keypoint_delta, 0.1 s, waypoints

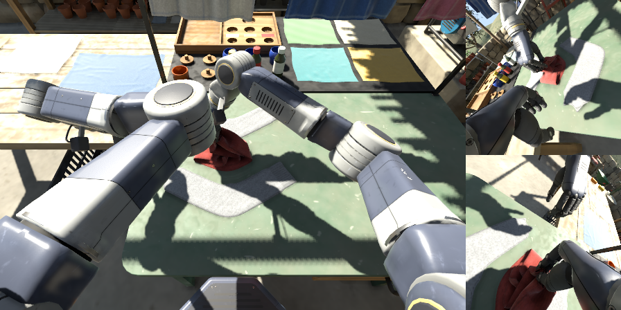R -60 523 423, 22 97 -3, -96 22 15, 0, tips 14 38 124, 22 52 126, 4 54 124, -13 47 121, -27 49 109. L -253 509 379, 0 100 0, -87 0 -50, 42, tips 15 -18 124, 21 -75 125, 4 -75 125, -12 -76 122, -28 -78 109. Base. Head 0 55. Camera 1401, 0 82 57, 100 0 0

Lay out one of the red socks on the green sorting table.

R479521502508497495509499497t506535482i496478489m501491496r500500500l500500500 L502500501502500501494501496t500500500i500500500m500500500r500500500l500500500 B499500500 E497497
